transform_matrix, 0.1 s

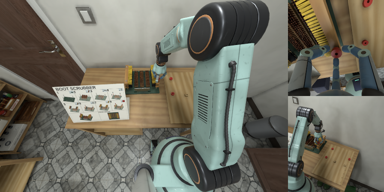R 507 103 147, -1 -1 -100, -72 -69 1, 37, tips 0 -27 147, 23 13 146, -23 14 147. Base. Head 0 62. Camera 34 210 741, 47 0 -88, 0 -100 0
matrix: 0.690 -0.724 -0.006 0.507 -0.724 -0.690 -0.005 0.103 -0.001 0.008 -1.000 0.147; gripper: 0.037; thumb: 0.000 -0.027 0.147; index: 0.023 0.013 0.146; middle: -0.023 0.014 0.147
base: 0.000 0.000 0.000
head: 0.001 1.082

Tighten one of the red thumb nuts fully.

matrix: 0.957 -0.291 -0.005 0.507 -0.291 -0.957 -0.003 0.103 -0.004 0.004 -1.000 0.147; gripper: 0.038; thumb: 0.000 -0.026 0.146; middle: -0.023 0.014 0.146
